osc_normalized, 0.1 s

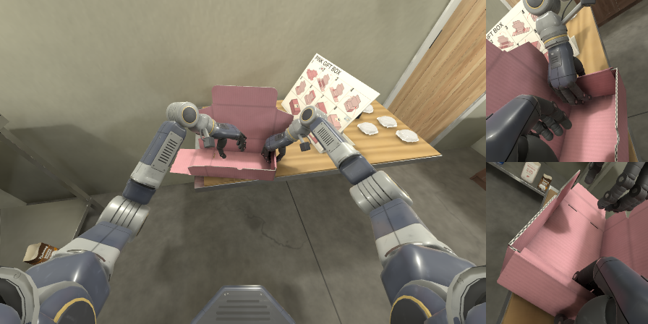R 619 -126 795, 0 -3 -100, 12 99 -3, 10, tips 15 36 123, 21 60 125, 4 62 125, -12 63 121, -27 61 110. L 581 37 886, 5 -9 -99, -47 88 -10, 56, tips 14 -11 124, 21 -83 125, 4 -82 125, -12 -82 122, -27 -85 109. Base. Head 0 49. Camera 113 0 1366, 66 0 -75, 0 -100 0

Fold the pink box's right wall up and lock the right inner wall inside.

[0.000, 0.000, 0.000, 0.000, 0.000, 0.000, 1.00, 0.000, 0.000, 0.000, 0.000, 0.000, 0.000, 0.000, 0.000, 0.000, 0.000, 0.000, 0.000, 0.000, 0.000, 0.000, -0.070, -0.116, 0.014, -0.021, -0.014, -0.002, -0.17, 0.000, 0.000, 0.000, 0.000, 0.000, 0.000, 0.000, 0.000, 0.000, 0.000, 0.000, 0.000, 0.000, 0.000, 0.000, 0.000, 0.000, 0.000, 0.000, 0.000]
